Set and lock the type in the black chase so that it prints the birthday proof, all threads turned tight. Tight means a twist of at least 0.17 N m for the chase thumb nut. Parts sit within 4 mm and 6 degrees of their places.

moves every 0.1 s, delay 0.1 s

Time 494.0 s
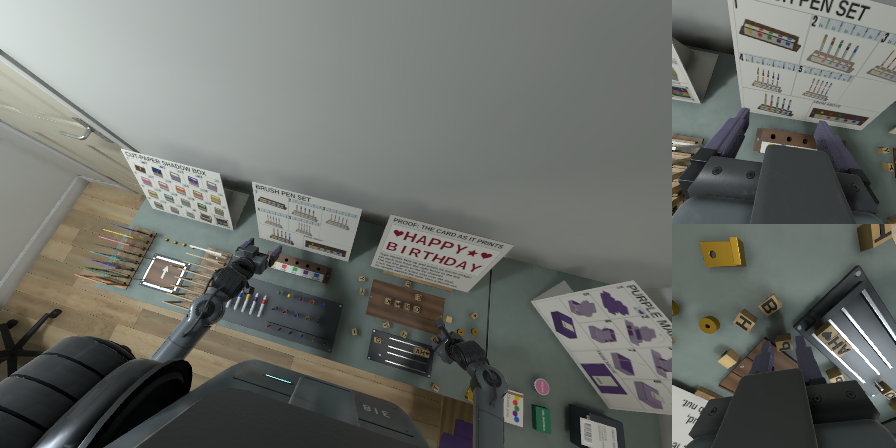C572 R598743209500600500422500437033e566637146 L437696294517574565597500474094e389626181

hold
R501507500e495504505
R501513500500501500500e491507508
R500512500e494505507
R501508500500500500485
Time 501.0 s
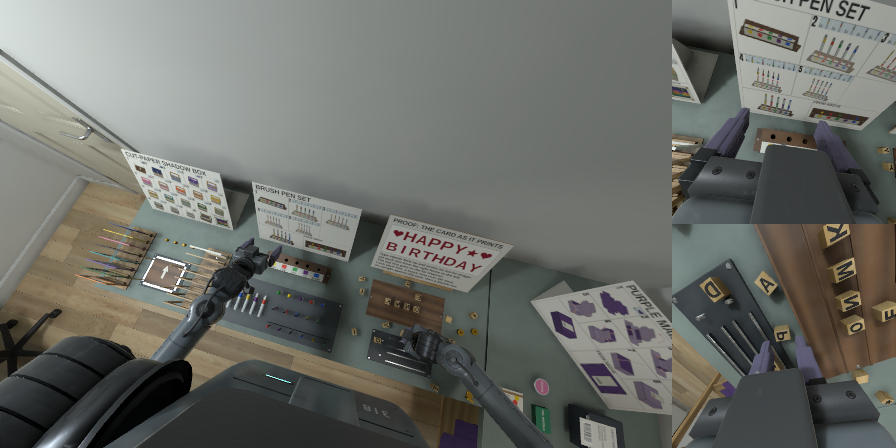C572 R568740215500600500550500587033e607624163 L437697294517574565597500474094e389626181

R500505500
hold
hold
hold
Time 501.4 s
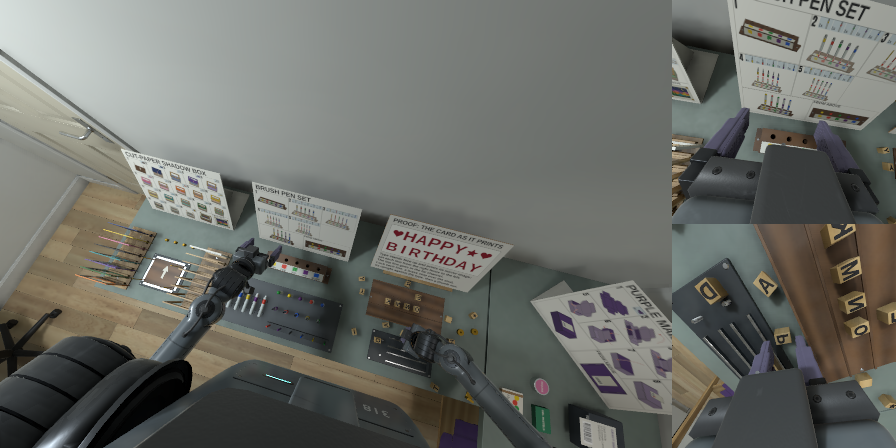C572 R568742215500600500550500586033e606625164 L437697294517574565597500474094e389626181

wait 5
R500501500
R500503499
R500506499
R500509500
R500510501
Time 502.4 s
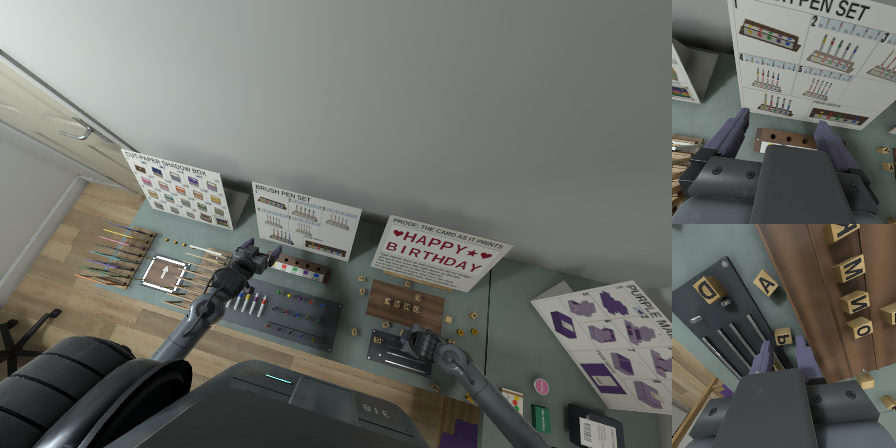C572 R568744214500600500550500586033e605625164 L437697294517574565597500474094e389626181

R500508500500500500485
R500504499
hold
hold
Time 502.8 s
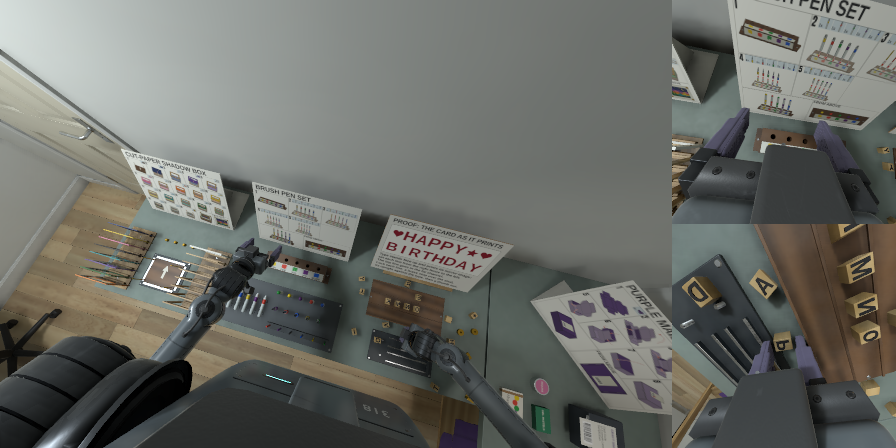C572 R568747214500600500550500586033e604627165 L437697294517574565597500474094e389626181

hold
hold
R500498500
R500488500500500500492
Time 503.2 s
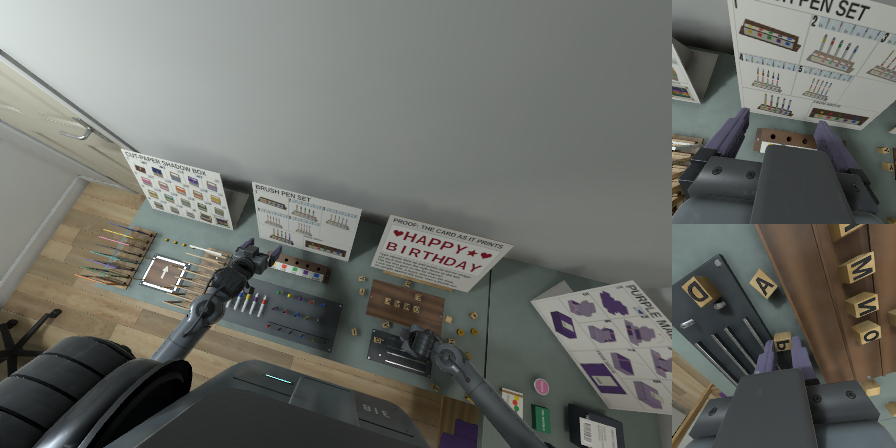C572 R568747214500600500550500586023e604627165 L437697294517574565597500474094e389626181

R500477500500502500500
R501476498500511500500
R500482497500523500500
R499490495500535500500
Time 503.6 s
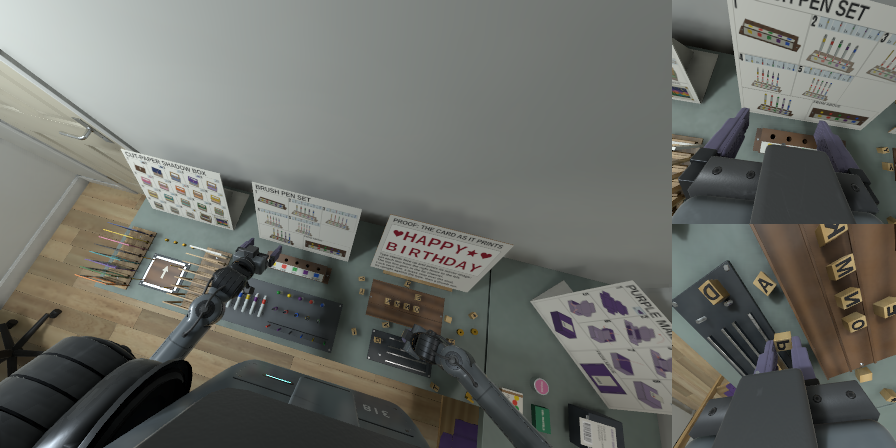C572 R568739214500600500556500583023e607623162 L437697294517574565597500474094e389626181

R498496495500544500500
R499499494500547500500e483504480
R499500494500547500500e481504480
R499500494500548500500
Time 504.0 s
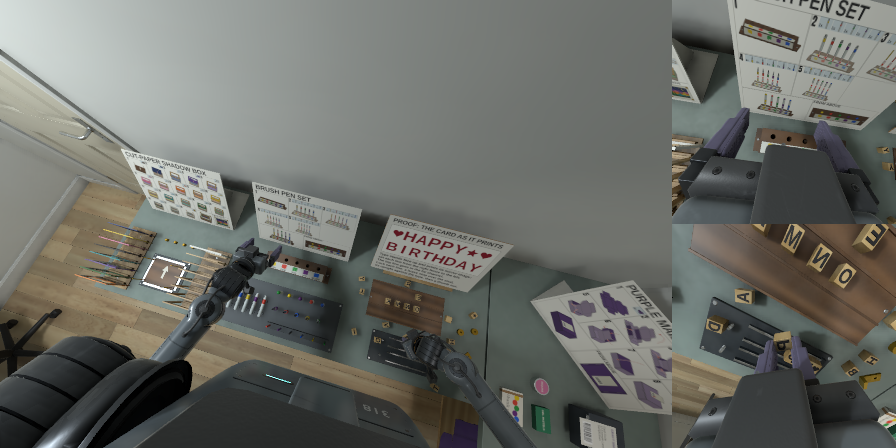C572 R567736212500600500594500534023e601623154 L437697294517574565597500474094e389627181

R499500494500548500500
R499500493500547499500
R499500494500548499500
R499500494500548500500
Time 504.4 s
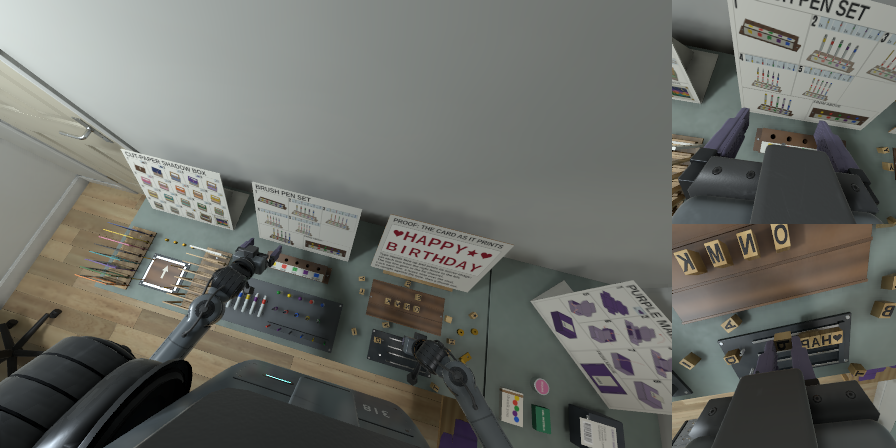C572 R567736209500600500593500462023e589625143 L437696294517574565597500474094e389626181

R499500494500547500500
R499501494500547499500e457503485
R499501494500547499500e456503489
R499500494500544499500e455502492
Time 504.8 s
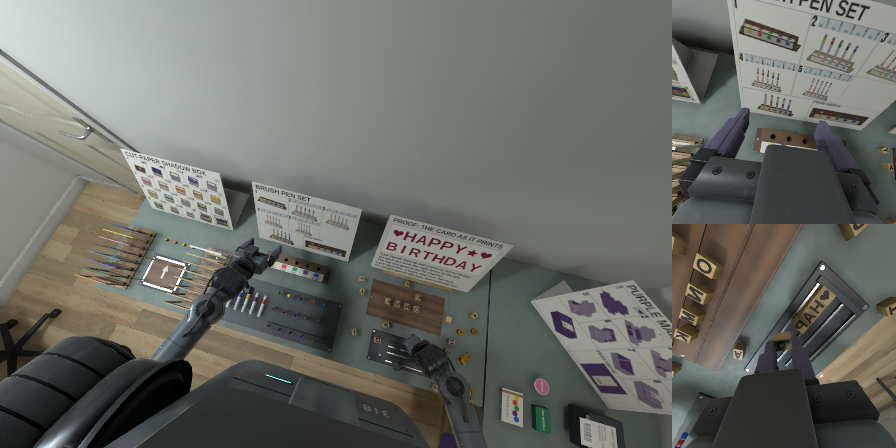C572 R567736206500600500543500410023e570627135 L437696294517574565597500474094e389626181

R499500494500540500500e457502495
R500499496500531500500e467501499
R500500498500522499500e478501500
R500507499500511499500
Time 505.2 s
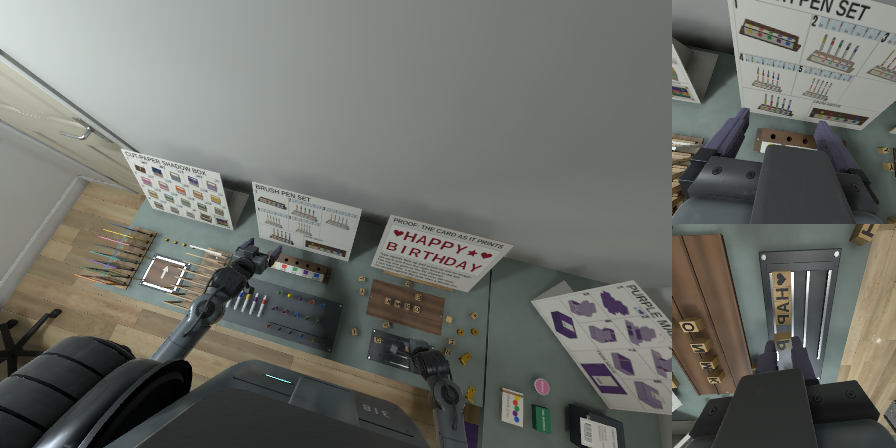C572 R568736205500600500484500401023e553628134 L439697295518574565597500474094e391627182

R500514500
R500513501
R500509500
R500505500
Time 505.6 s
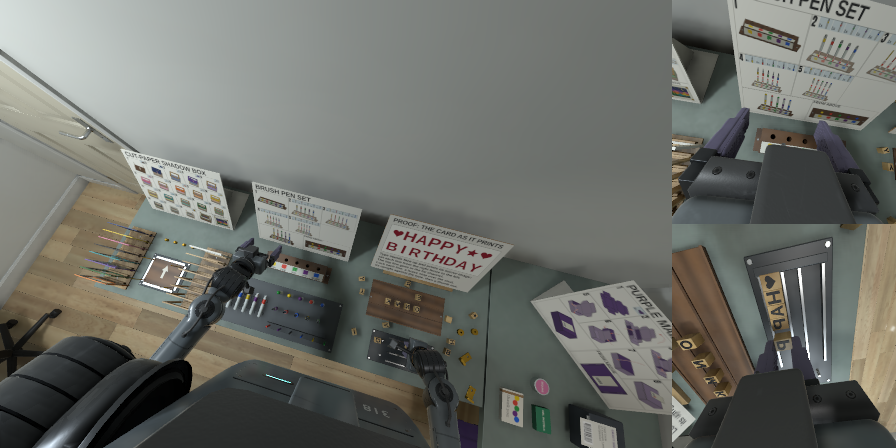C572 R568741204500600500474500403023e551630135 L439697295518574565597500474094e390627182

hold
hold
hold
R500501499500501500500
R500503499
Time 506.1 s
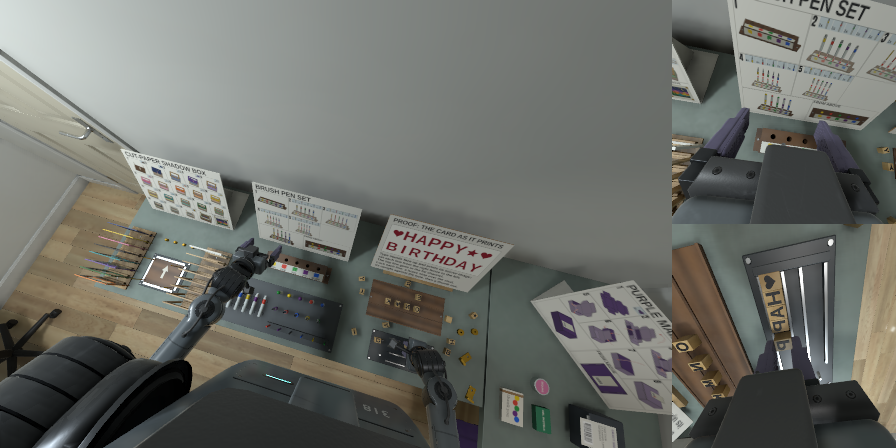C572 R568742204500600500475500403023e552631136 L439697295518574565597500474094e390627182

R500506500
R500507500
R503506499
R505506498
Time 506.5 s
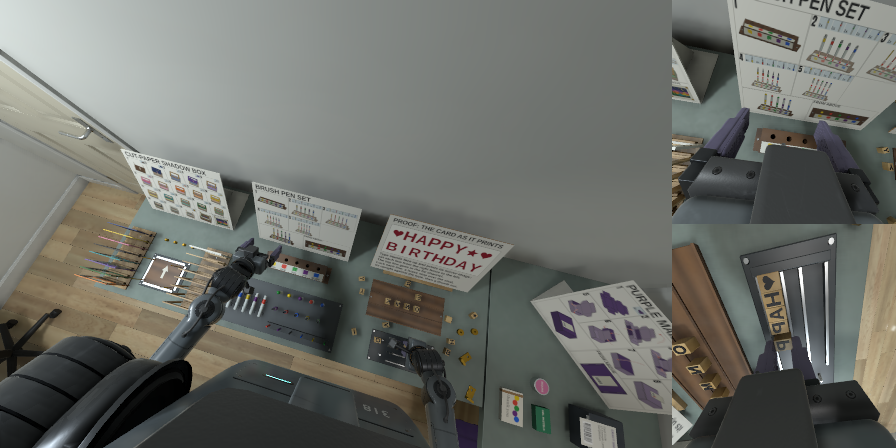C572 R569743204500600500474500404023e552631137 L439697295518574565597500474094e390627182

R505505497
hold
hold
R502500498
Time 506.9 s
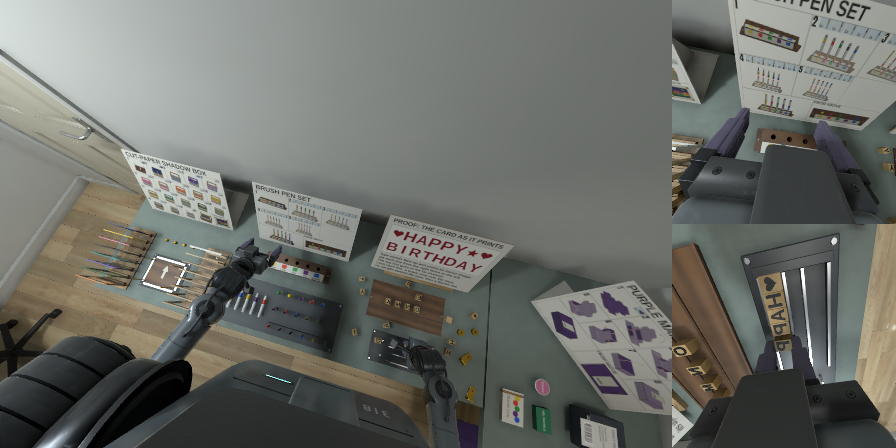C572 R569744205500600500474500404024e552632137 L439697295518574565597500474094e391627182

R500496500
R497493501
R497493500
R498497498
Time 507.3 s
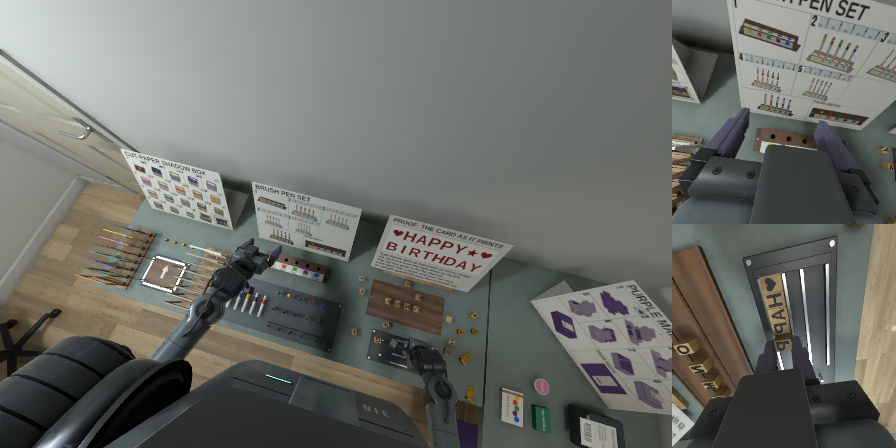C572 R569743205500600500474500403024e551631136 L439697294518574565597500474094e390627182

R500501499
R500502500
hold
hold
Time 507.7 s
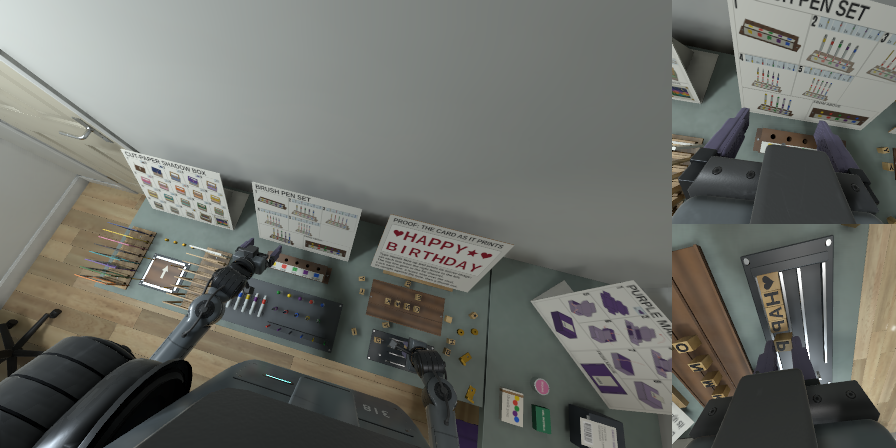C572 R568742204500600500474500404024e551630136 L439697295518574565597500474094e390627182

R500502501500500498500
R500504501499499497500
R500506500499499497500
R501507499
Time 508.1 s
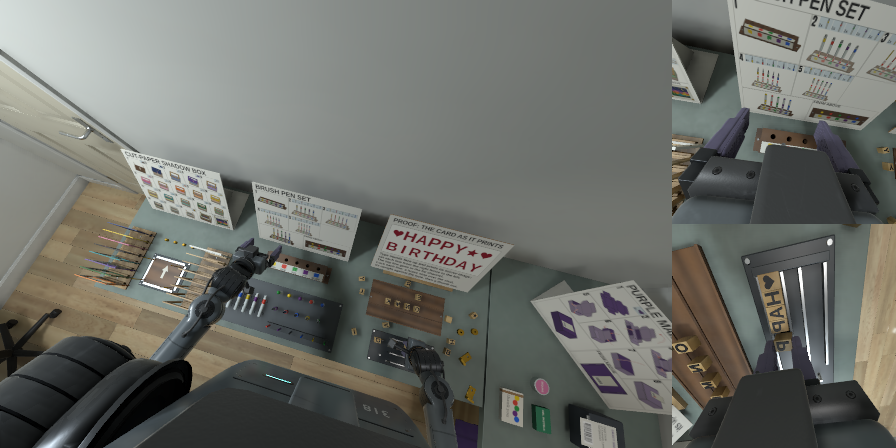C572 R568743204503600499474500403024e552631136 L439697295518574565597500474094e390627182

R503505498
R506505498
R506505498e504501502
Re505500501
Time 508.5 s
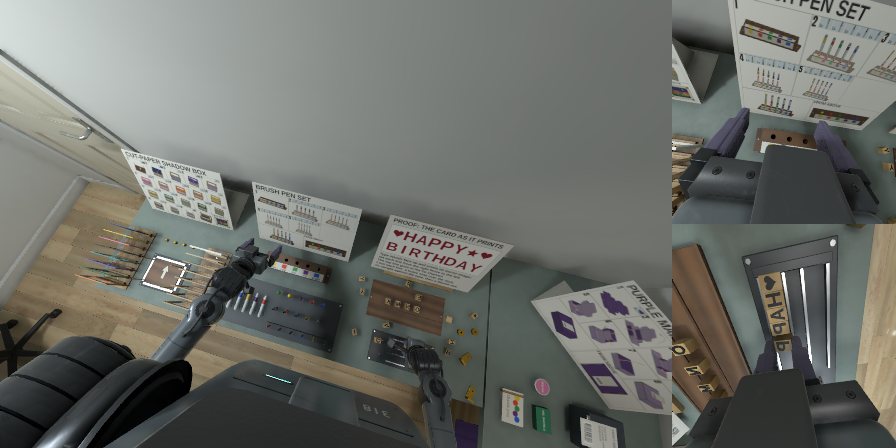C572 R567744204503600499475500403024e551631136 L437696294517574565597500474094e389626181

hold
hold
R504504497500500500510
hold
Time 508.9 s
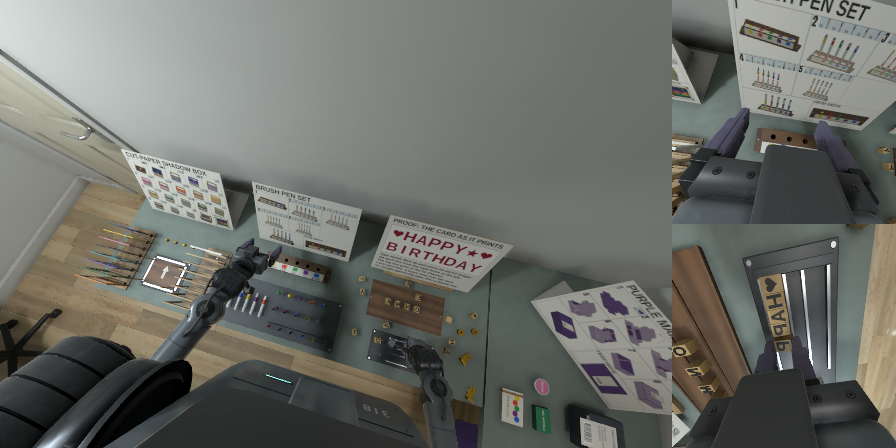C572 R567744204503600499475500403024e552631136 L437697294517574565597500474094e389627181

hold
hold
R502504498
hold
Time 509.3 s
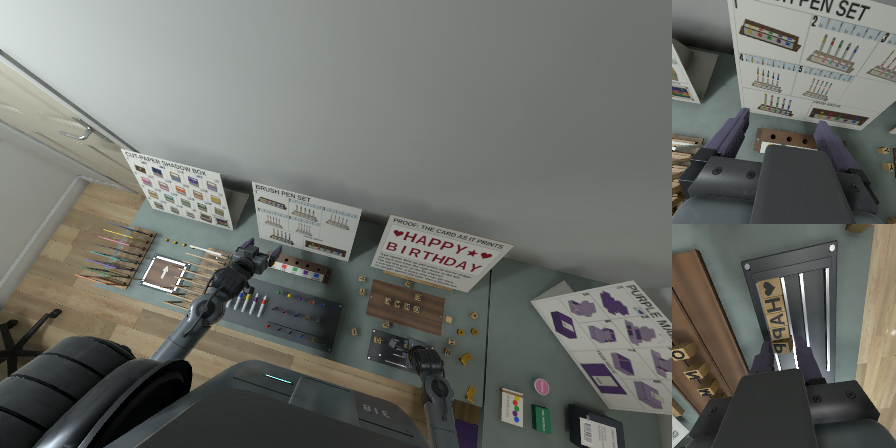C572 R568745203503600499475500403033e552631137 L437697294517574565597500474094e389627181

R500498501
R501492500
R499486502
R490487511
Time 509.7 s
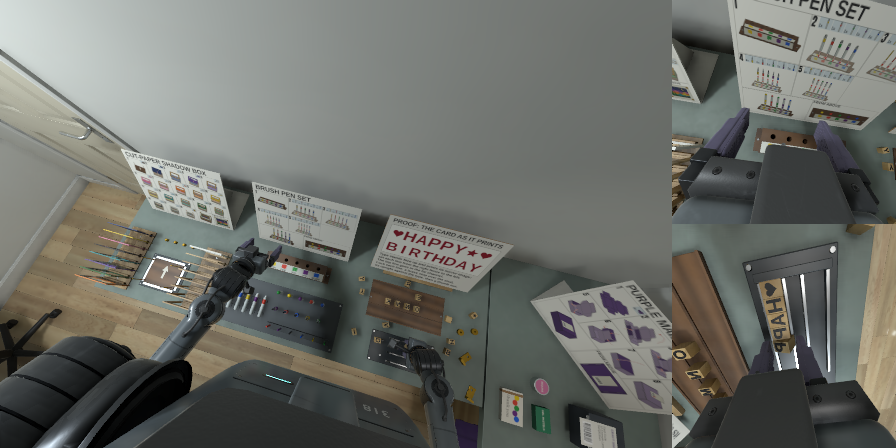C572 R568744203503600499475500403034e552631136 L437697294517574565597500474094e389626181

R481491523
R472493537500499500500e505513516
R465494546500498501500e508519524
R462495550
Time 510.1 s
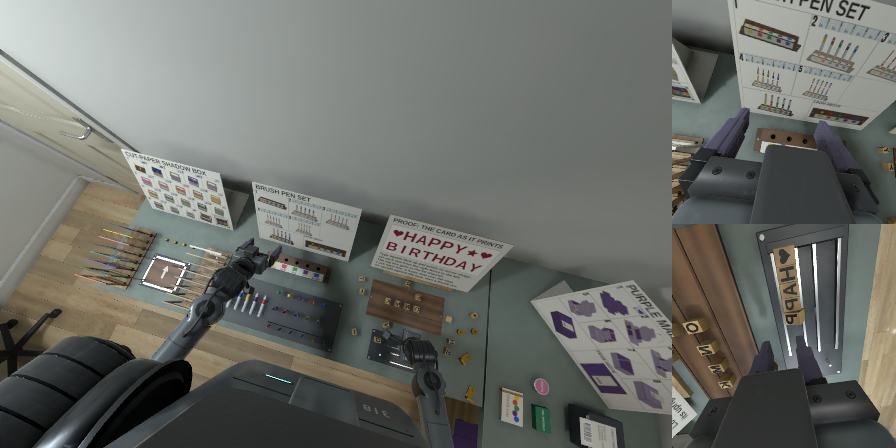C572 R560739213503600499475500403034e552633139 L437697294517574565597500474094e389626181

R461497550500499501500
R462501549501498501500
R462504548501498501500
R464505546500499501500
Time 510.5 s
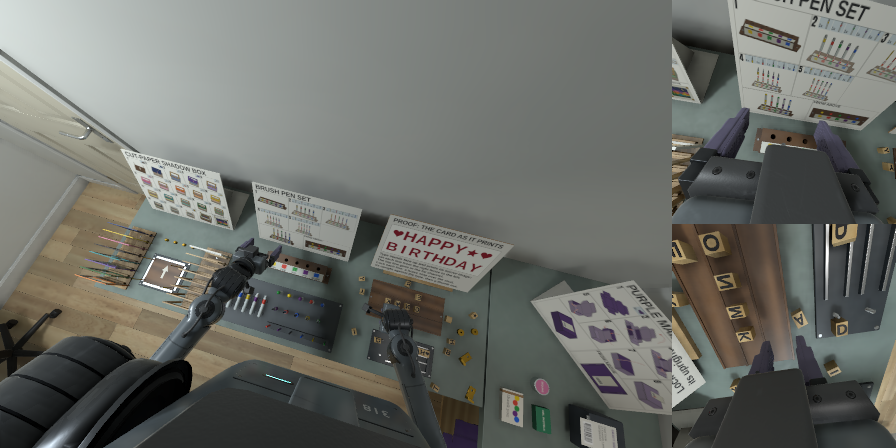C572 R548738233502600499477500403034e556643155 L439697295517574565597500474094e390627182

R468505542500499501500
R475505533
R482504522500499501500
R491505511
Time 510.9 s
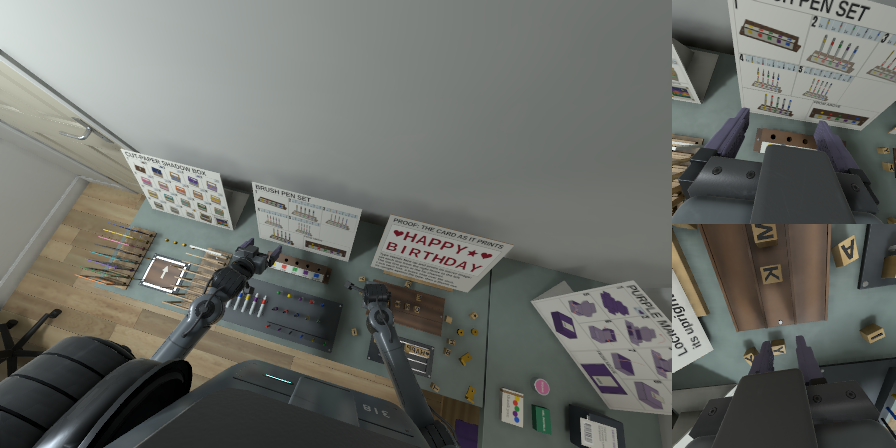C572 R533740252501600500479500402034e552649173 L439697295517574565597500474094e391627182

R497506503e500500505
R501507499
R501506500
hold
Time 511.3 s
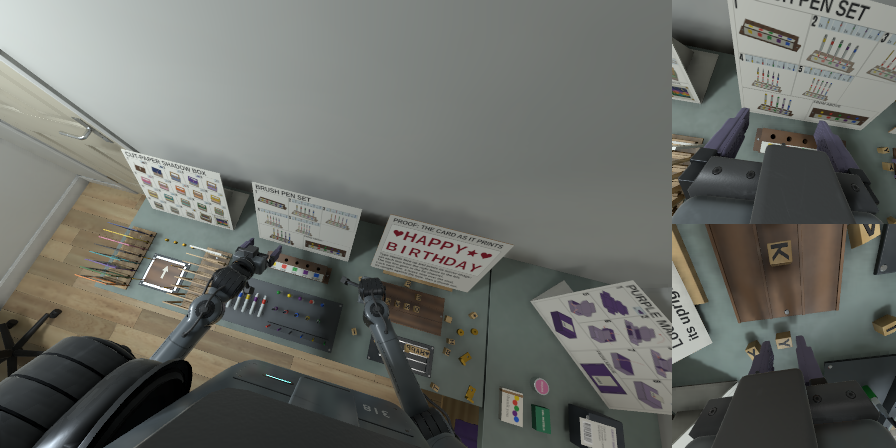C572 R527742256500600500480500402034e549650177 L437697294517574565597500474094e389626181

hold
hold
hold
R501507499
R502513499
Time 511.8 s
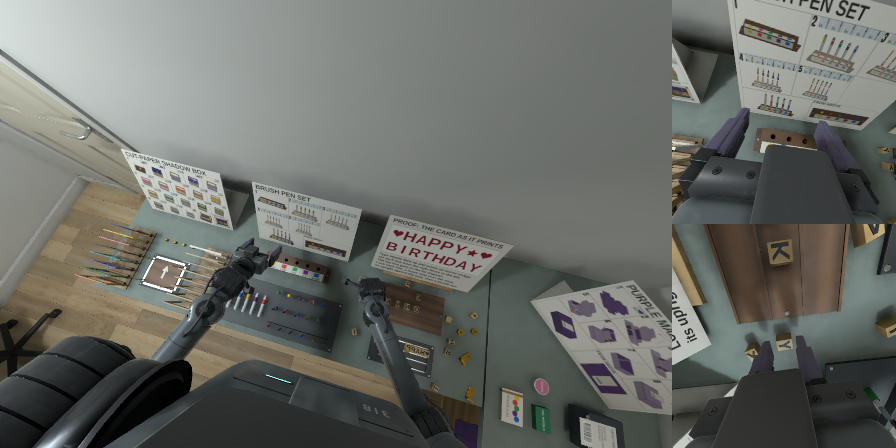C572 R527744256500600500480500402034e549650177 L437697294517574565597500474094e389626181

R501512500
R501508501500500500484
R501504501
hold
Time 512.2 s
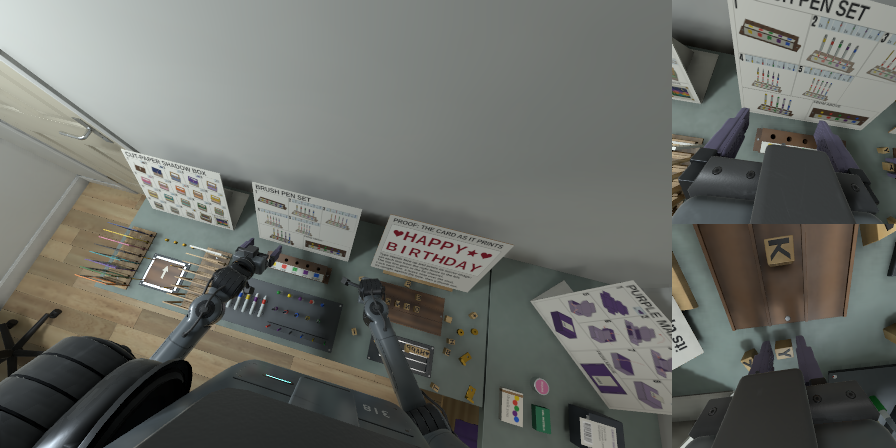C572 R528748256500600500480500402034e547650179 L437697294517574565597500474094e389626181

hold
hold
hold
R500498499
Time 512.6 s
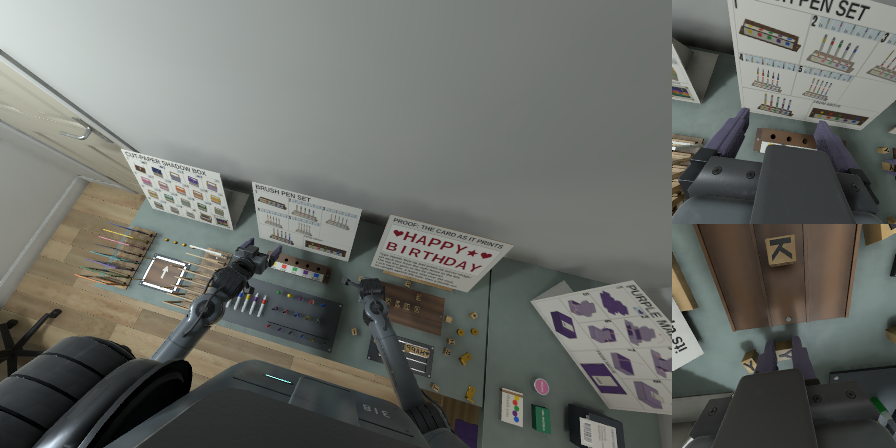C572 R528749256500600500480500402024e547650179 L437697294517574565597500474094e389626181

R500488500500500500492
R501477499500498500500
R505475494500489500500
R508480487500479500500
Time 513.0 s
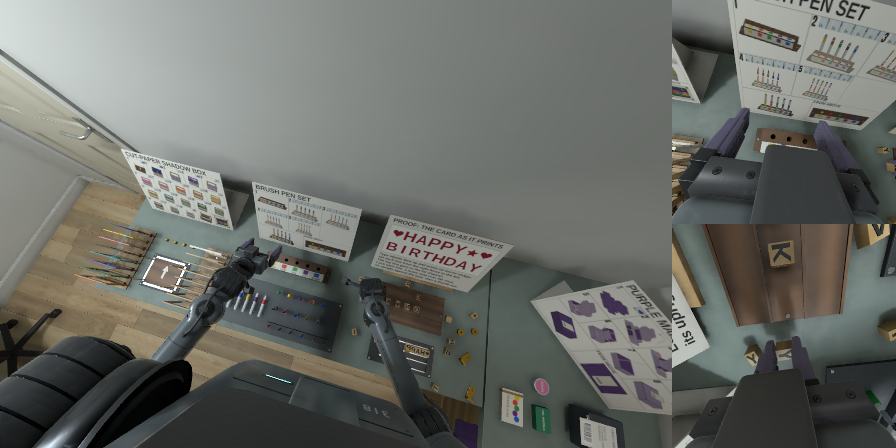C572 R528743256500600500481500402023e549650176 L437697294517574565597500474094e389626181

R513487481500467500500
R516492476500458500500e529493479
R518495474500455501500e530491481
R518496474499455501500e529490483
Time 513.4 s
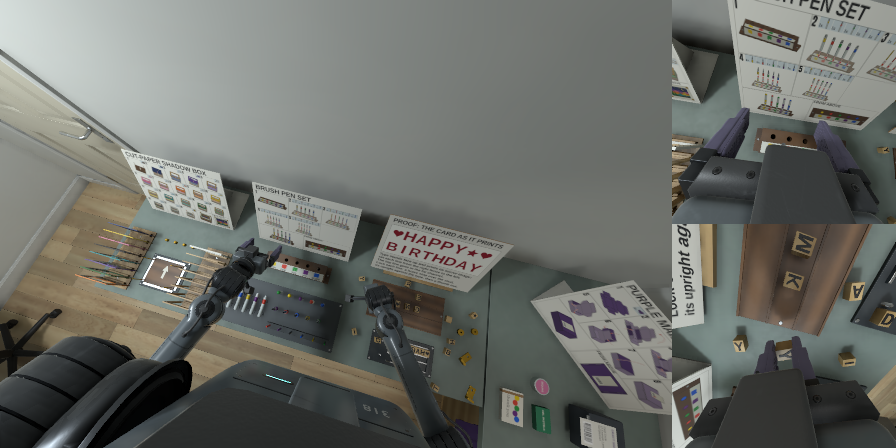C572 R533737248501600500528500404023e559647168 L437697294517574565597500474094e389626181

R517497475499455500500
R517498475500455500500
R518499474500455501500
R518500474499455501500
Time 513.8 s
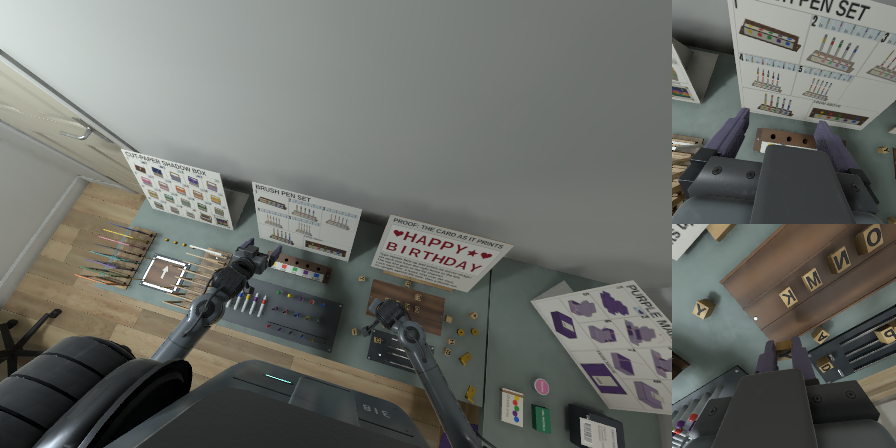C572 R541735236501600501584500445023e574642162 L437697294517574565597500474094e389626181

R517500475499455500500
R518501475500455500500
R518502474500455500500
R518503474500455500500
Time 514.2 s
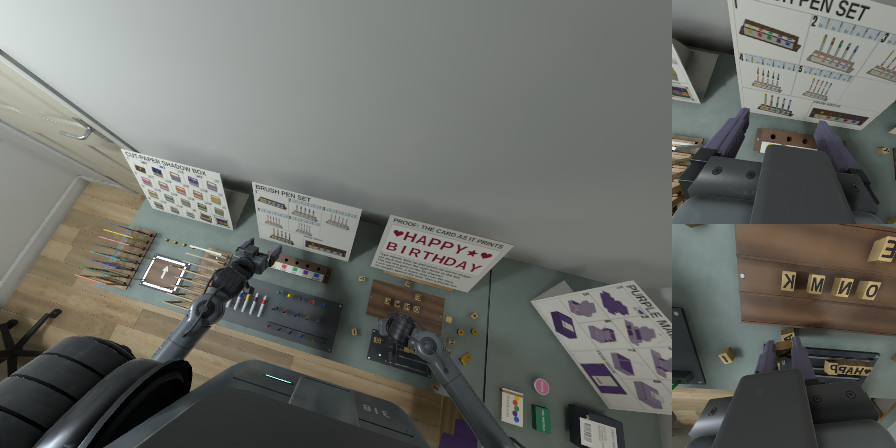C572 R549735225500600500599500512023e593634163 L437697294517574565597500474094e389626181

R517504475500455500500
R517504475499455500500
R517504475499458500500
R515504478500462501500
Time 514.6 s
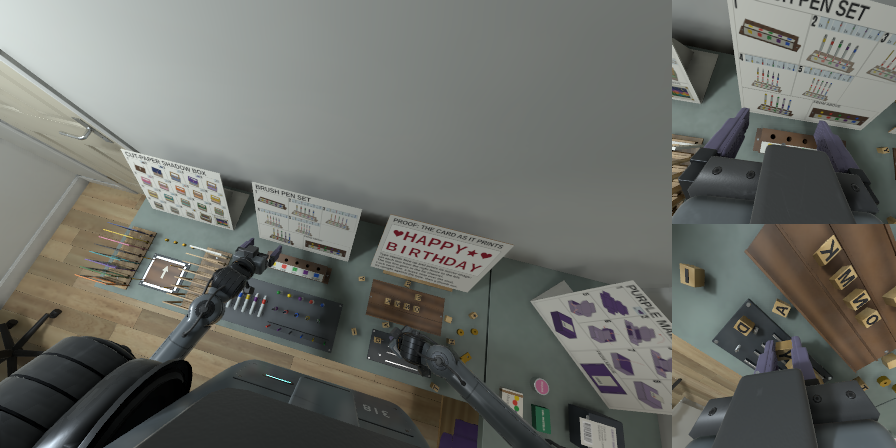C572 R556737215501600500574499567023e608625168 L437697294517574565597500474094e389626181

R511502483500470501500
R508502489500479500500
R504508494500489499500
R501514498
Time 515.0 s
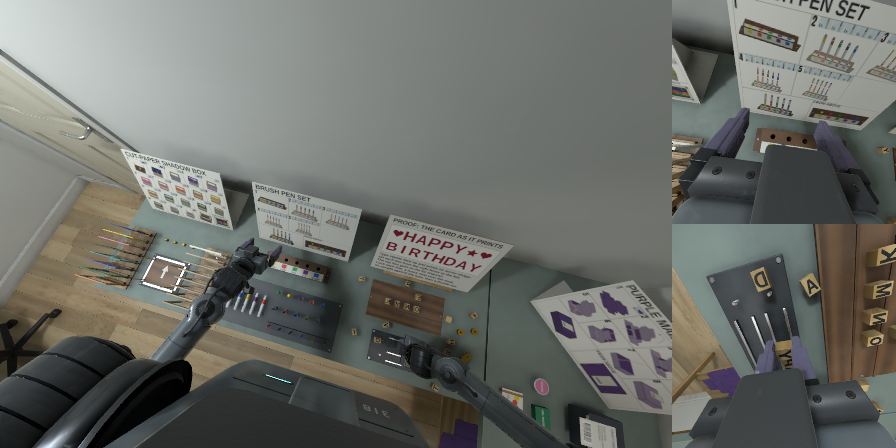C572 R562738206500600500528500596023e614619170 L437697294517574565597500474094e389626181

R499513500
R500509501
R501505500
hold
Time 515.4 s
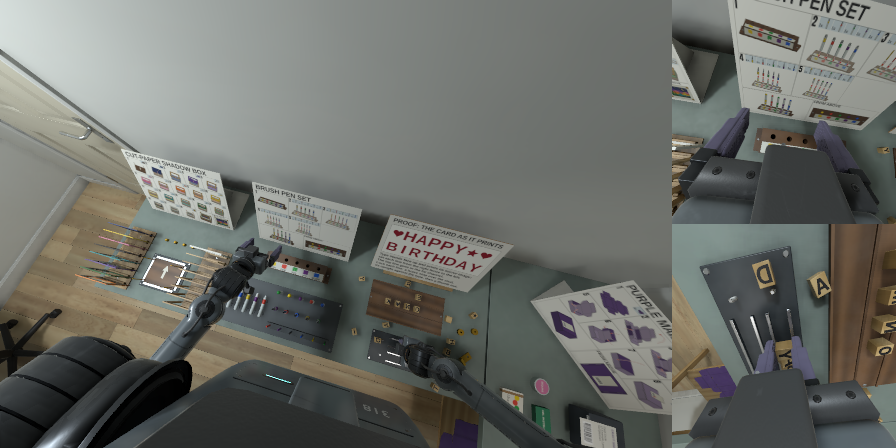C572 R562743205500600500525500597023e612622170 L437697294517574565597500474094e389626181

hold
hold
R500489500
R502479499
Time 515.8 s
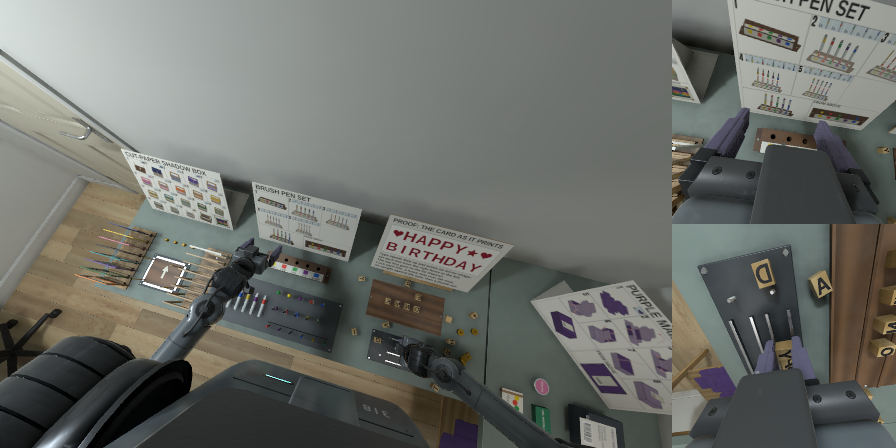C572 R562743205500600500526500597023e611622170 L437697294517574565597500474094e389626181

R512482494500500501500
R523489488
R535492482
R543494477500500501500
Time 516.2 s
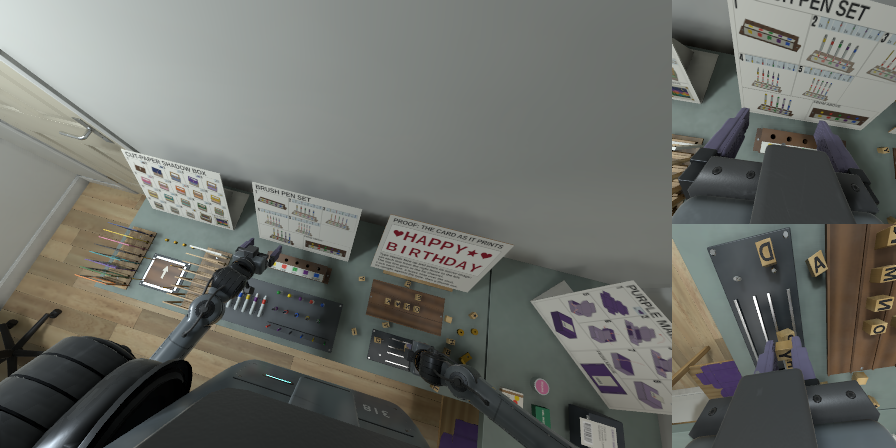C572 R569736201499600500526500597023e617614169 L437697294517574565597500474094e389626181

R548497475
R548500475501500501500
R548503475
R546505476
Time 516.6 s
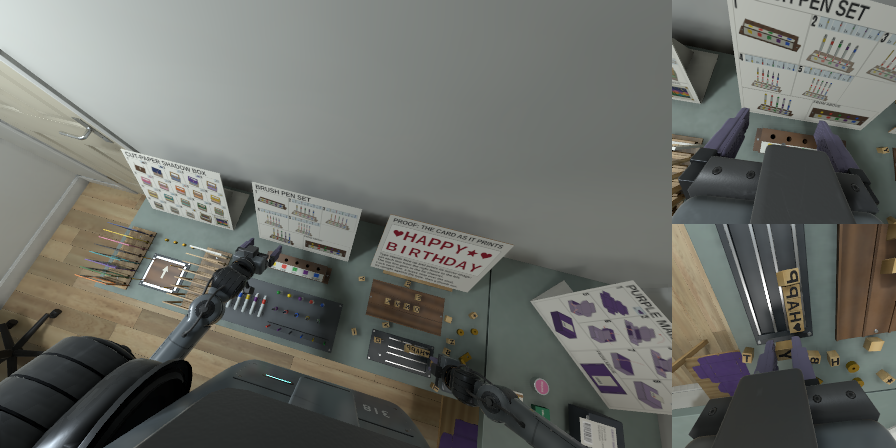C572 R590735191498600501526500597023e624601166 L437697294517574565597500474094e389626181

R535507482500500501500
R522509488
R510516494
R503523498
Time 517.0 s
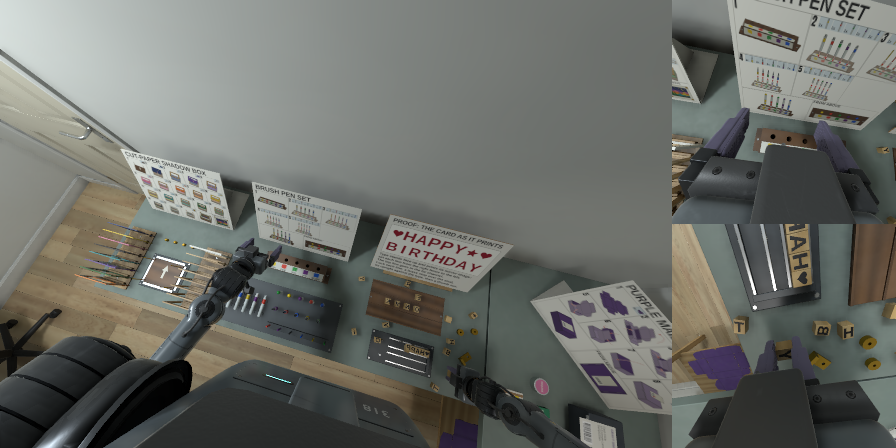C572 R603738184497600501526500597023e626597166 L437697294517574565597500474094e389626181

R499519500
R499511500
hold
R500501500
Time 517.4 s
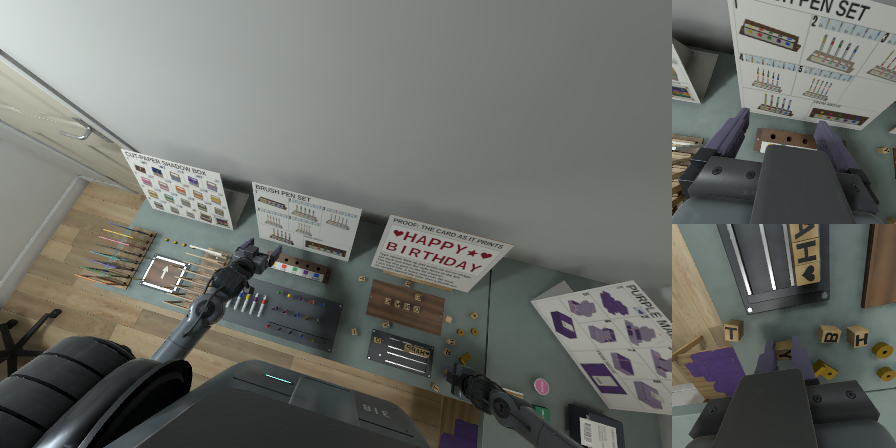C572 R604746183497600501526500597023e622604166 L437697294517574565597500474094e389626181

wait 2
R500503500
R500506500
R500506500
R500504500
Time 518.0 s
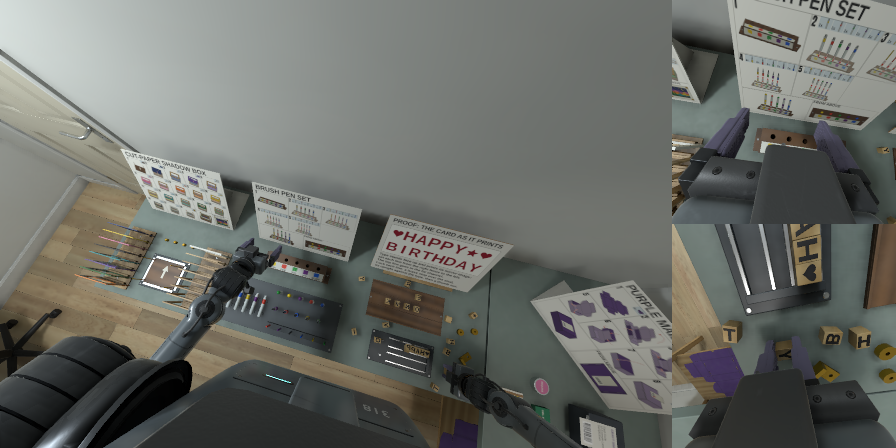C572 R604748183497600501526500597023e622605166 L437697294517574565597500474094e389626181

hold
hold
hold
R500500500500500500510
hold
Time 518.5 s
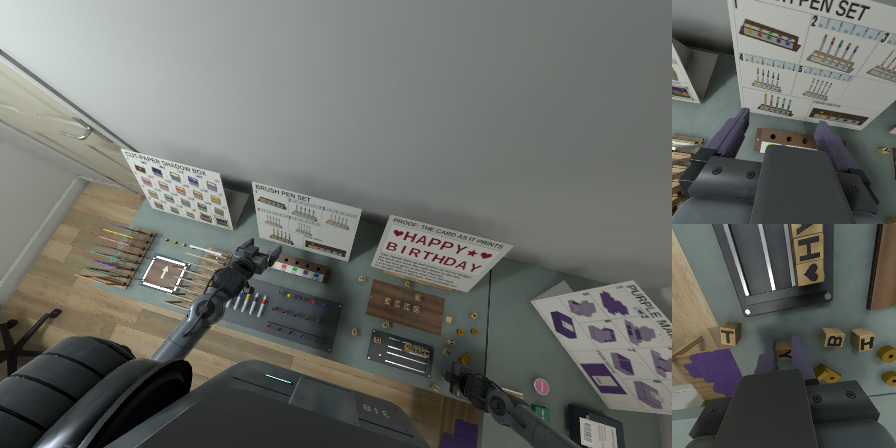C572 R604749183497600501526500597023e621606166 L437697294517574565597500474094e389626181

hold
hold
R500494500
R500481501
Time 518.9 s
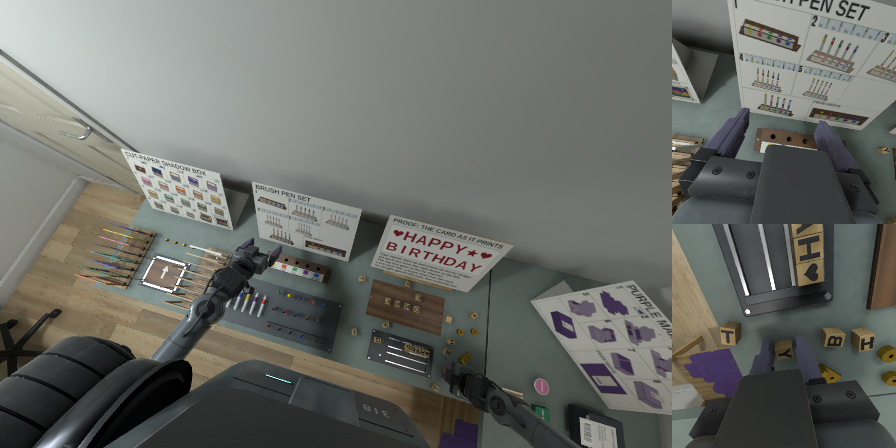C572 R604748183497600501526500597033e621606166 L437697294517574565597500474094e389626181

R496476504498500500500
R487479510495500501500
R474485518491500502500
R465489525488500503500e498515517
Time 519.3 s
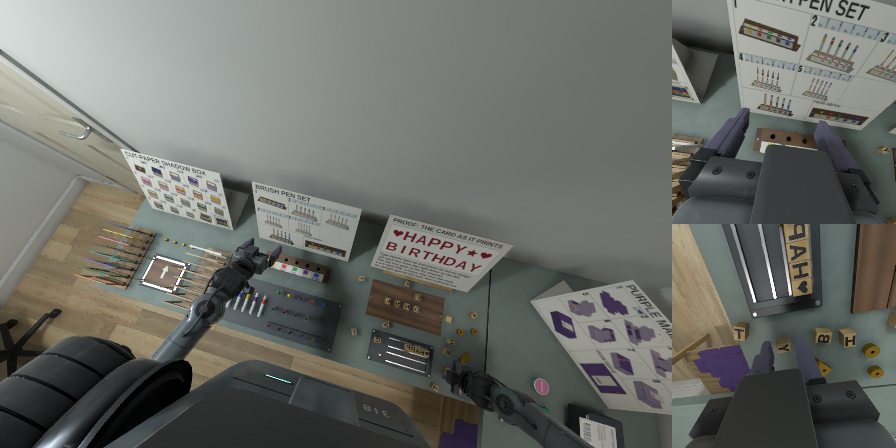C572 R600739186496600495526505597033e625600166 L437697294517574565597500474094e389626181

R460493528486500503500
R459495530485499503500
R458497530484499503500
R459497530484500503500
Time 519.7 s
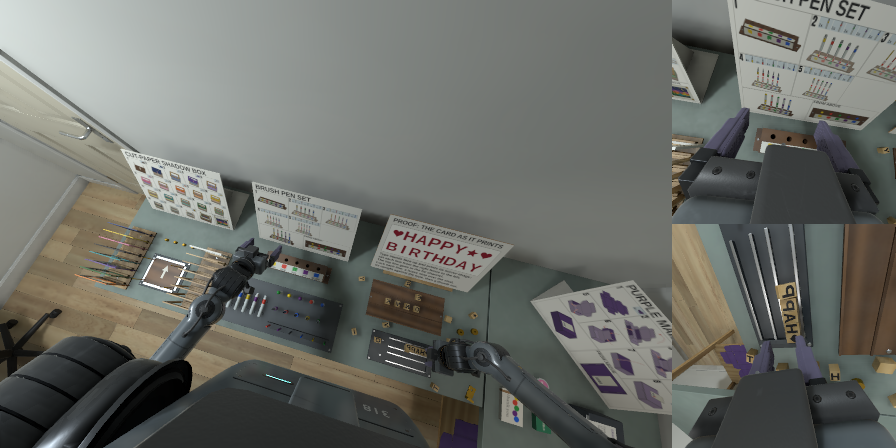C572 R582736198492597475524526594033e621610175 L437697294517574565597500474094e389626181

R464496526486500503500
R475496518490500502500
R485499509494500501500
R493503501
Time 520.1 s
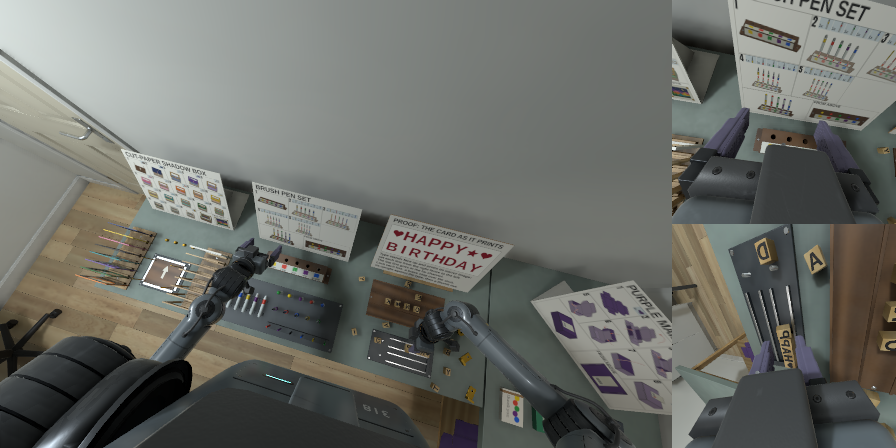C572 R570734208489591460523542588033e611625189 L437696294517574565597500474094e389626181

R498506498
R499506497
R499504498
hold
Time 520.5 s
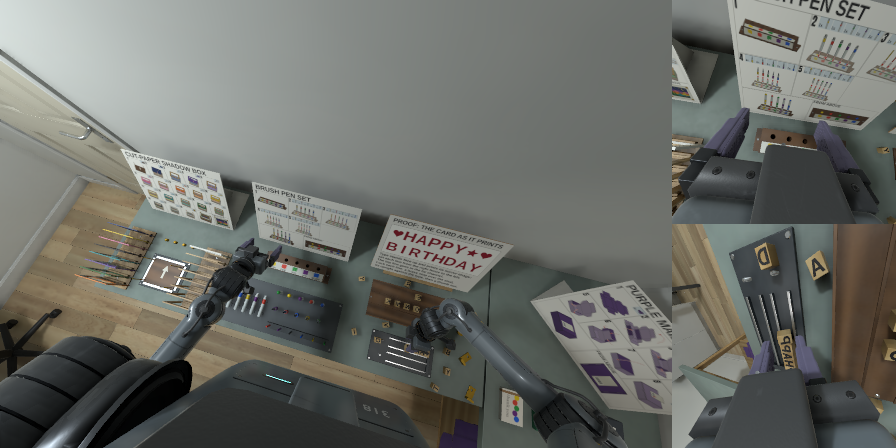C572 R568736207489590458523544587033e609627191 L437697294517574565597500474094e389626181

hold
hold
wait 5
R500506498498499501500
R499512495497499501500
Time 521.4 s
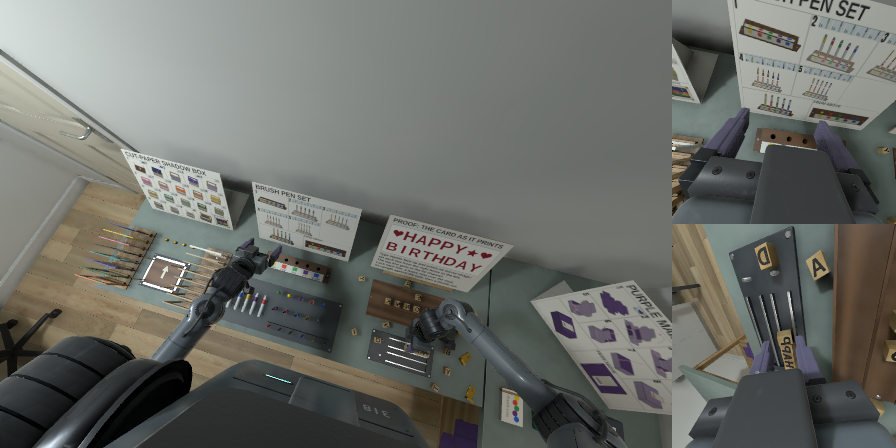C572 R568737207489590458523544587033e609628190 L437697294517574565597500474094e389626181

R498514494498500501500
R499514493
R500511493
R499508496500500500485
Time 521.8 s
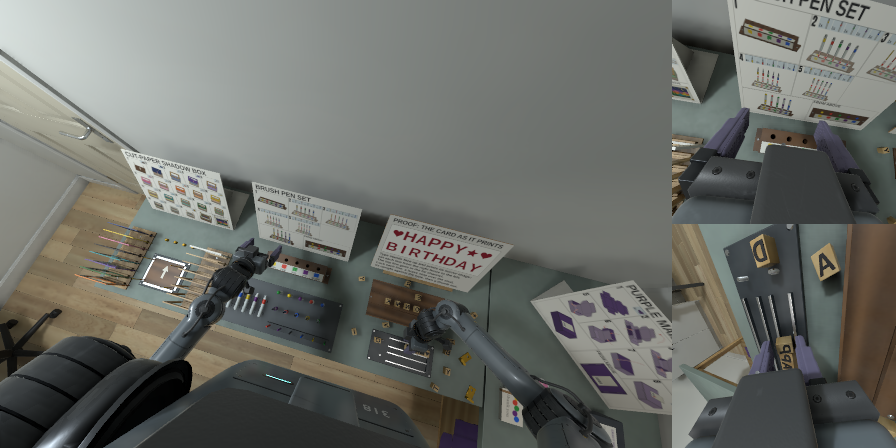C572 R568743204488588455521547586033e606630192 L437697294517574565597500474094e389626181

R499504498
hold
hold
hold
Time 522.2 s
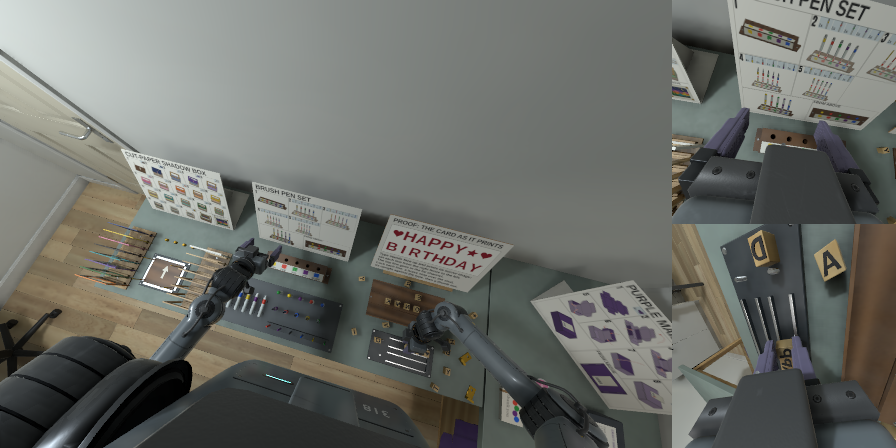C572 R567745204488588455521547586024e605631191 L437697294517574565597500474094e389626181

hold
R500498501500500500492
R502489506
R503480510501500499500
R502479507507500498500
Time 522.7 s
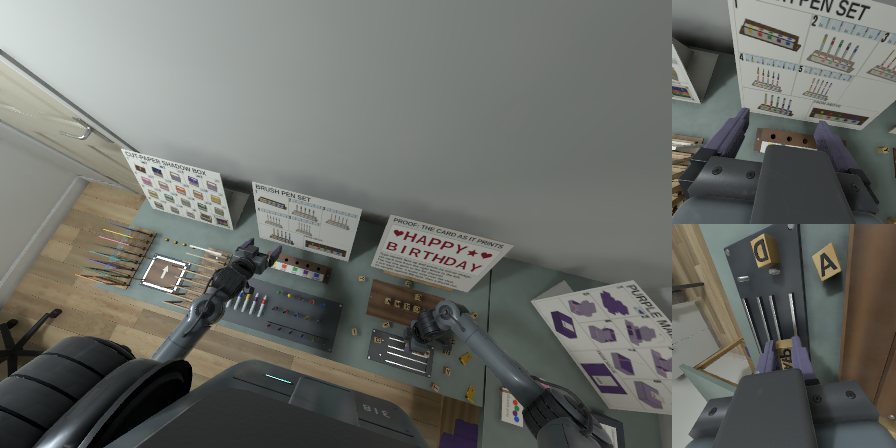C572 R568741205488589455522546586023e606630192 L437697294517574565597500474094e389626181

R499483499514500496500
R497491494519500495500
R496499495523501495500e514476457
R497502496522501495500e507480456
